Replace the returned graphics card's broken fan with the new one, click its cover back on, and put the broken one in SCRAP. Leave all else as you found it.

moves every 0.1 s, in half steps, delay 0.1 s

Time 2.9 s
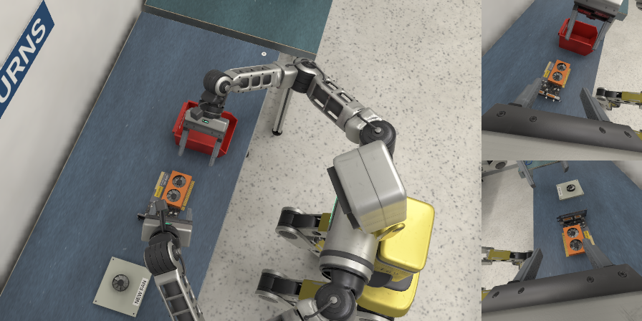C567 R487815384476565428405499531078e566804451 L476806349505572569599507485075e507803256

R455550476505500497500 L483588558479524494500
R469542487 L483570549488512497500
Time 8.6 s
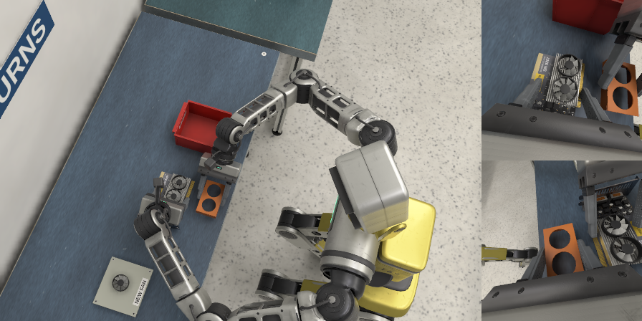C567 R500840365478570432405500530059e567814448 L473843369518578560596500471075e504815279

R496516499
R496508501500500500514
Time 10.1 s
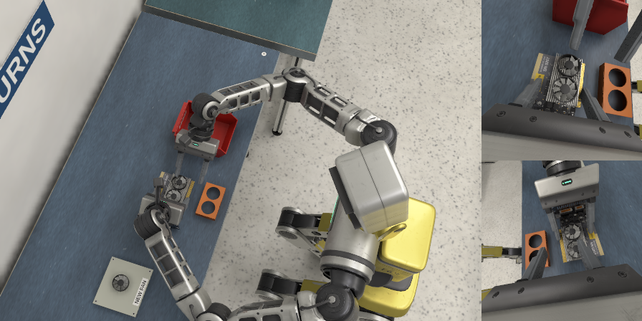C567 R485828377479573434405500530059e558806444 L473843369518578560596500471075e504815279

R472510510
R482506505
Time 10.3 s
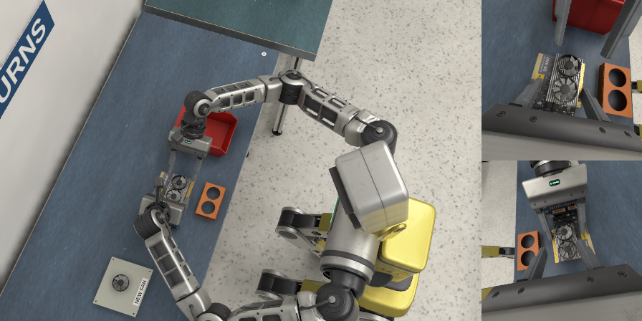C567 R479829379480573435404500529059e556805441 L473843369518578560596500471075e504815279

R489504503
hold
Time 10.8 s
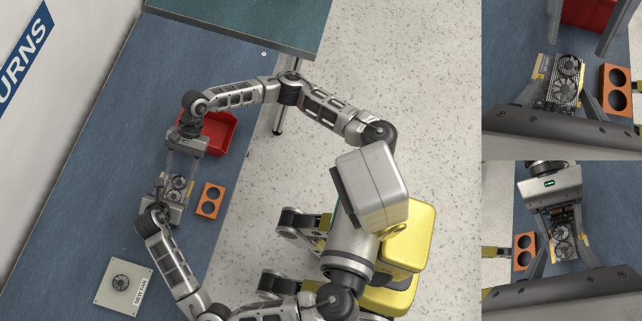C567 R478829380479573435405500530059e554805440 L473843369518578560596500471075e504815279

R488538484
R489542486
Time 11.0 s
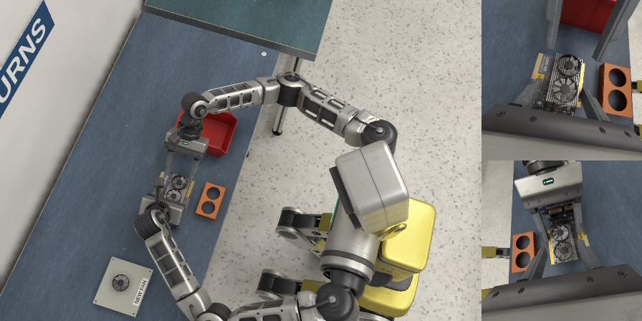C567 R477832378479573435405500530059e554806439 L473843369518578560596500471075e504815279

R493538494
R496528499
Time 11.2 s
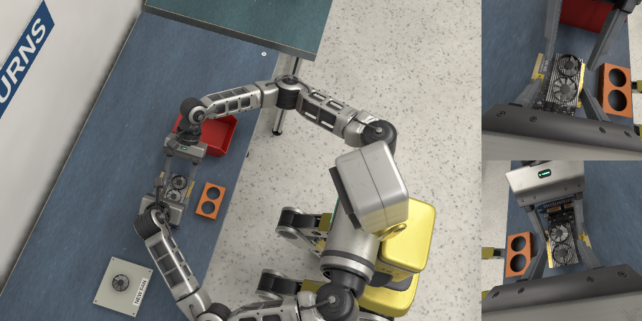C567 R477835377480573435405500530059e554808438 L473843369518578560596500471075e504815279

R496518499
R498512501
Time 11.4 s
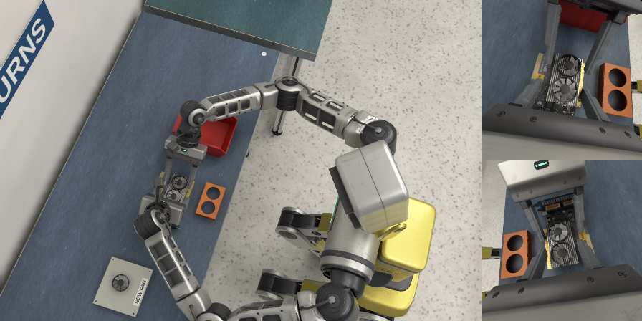C567 R476838377479573435405500530059e554809438 L473843369518578560596500471075e504815279

hold
hold
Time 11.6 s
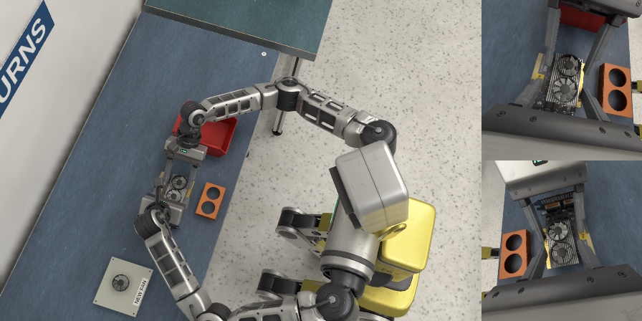C567 R476839377479573435405500530059e554809438 L473843369518578560596500471075e504815279

R496504501498500499467
hold
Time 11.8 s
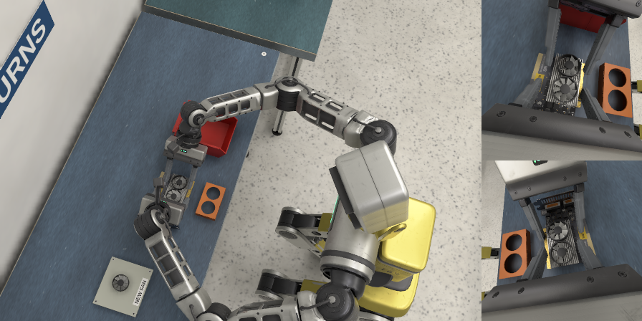C567 R476839377479573435405500530059e554809438 L473843369518578560596500471075e504815279

hold
hold
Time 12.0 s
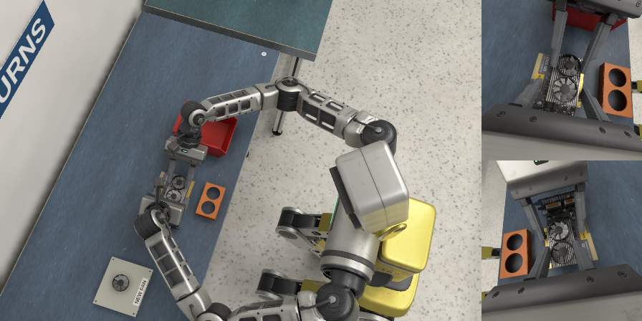C567 R477839377480573434404500529043e554810438 L473843369518578560596500471075e504815279

R493502502 L502556494
R493496502
R493490502
R493482502
R493472502
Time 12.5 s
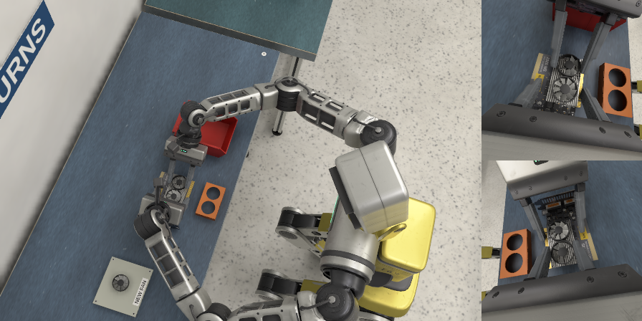C567 R477839377480573435404500529043e554810438 L473843369518577561596500471075e504815279

R493460502
R495450503
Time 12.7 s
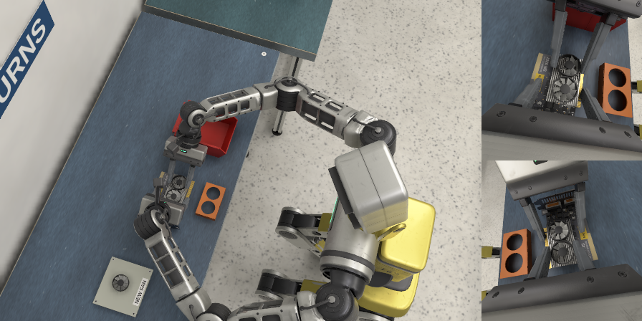C567 R477839377481574435404501529043e554809438 L473843369518577561596500471075e504815278

R499480504
R496488505
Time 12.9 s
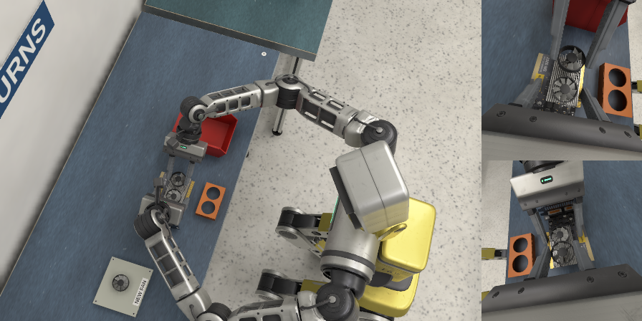C567 R477832377479573435405499530043e553807438 L473843369518577561596500471075e504815279

R497494503
hold
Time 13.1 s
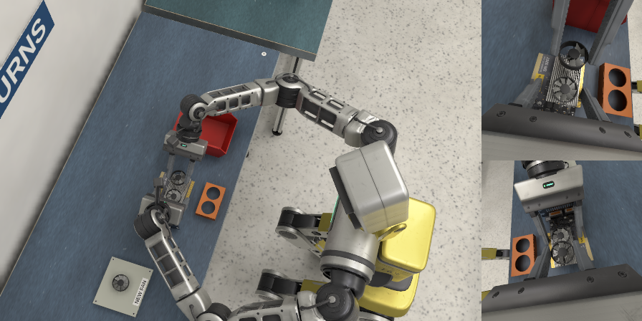C567 R477830377479573435405500530043e553806438 L473843369518577561596500471075e504815279

hold
hold
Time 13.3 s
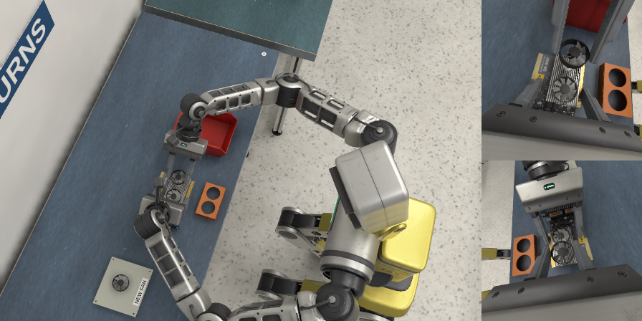C567 R477830377479573435405500530043e553806439 L473843369518577561596500471075e504815279

R501486519 L500530492
R508466538 L499502489
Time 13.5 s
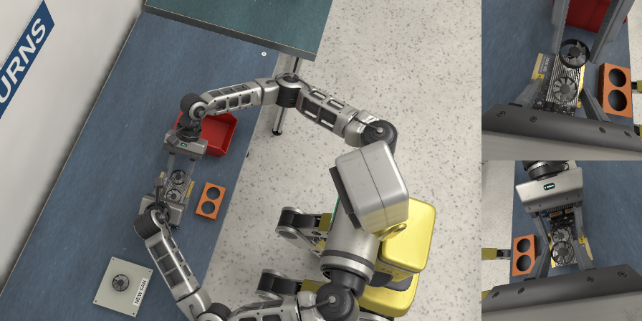C567 R477830378480573435404500530043e553806439 L473843369518578560596500471075e504815279

R517446557500506500500 L496456486
R524436567500514500500 L491412481
